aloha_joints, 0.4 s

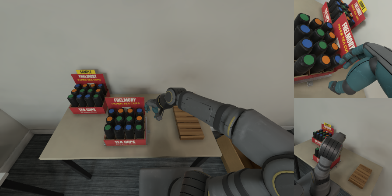R joints -63 -22 -45 131 1 32 -28, 387 126 1056, 0 0 -100, 74 67 -1, 39, tips 13 13 104, 18 66 105, 3 65 105. Torso joints 568. Base. Camera 20 157 1542, 70 -2 -71, -2 -100 0
[-1.092, -0.380, -0.791, 2.279, 0.020, 0.553, -0.489, 0.49, 0.013, 0.013, 0.104, 0.018, 0.066, 0.105, 0.003, 0.065, 0.105, 0.568, 0.000, 0.000, 0.000]

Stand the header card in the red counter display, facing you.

done
